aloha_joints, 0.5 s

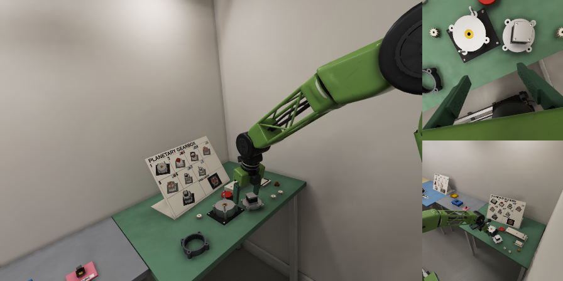R joints 0 12 112 -1 41 2, 721 -2 115, 26 -1 -97, -3 -100 0, 91. Torso joints 268. Camera 165 445 548, 84 -48 -26, -52 -85 -11
[-0.001, 0.210, 1.947, -0.014, 0.721, 0.039, 0.87, 0.268]

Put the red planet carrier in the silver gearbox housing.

[0.004, 0.347, 1.751, -0.112, 0.744, 0.313, 0.71, 0.268]
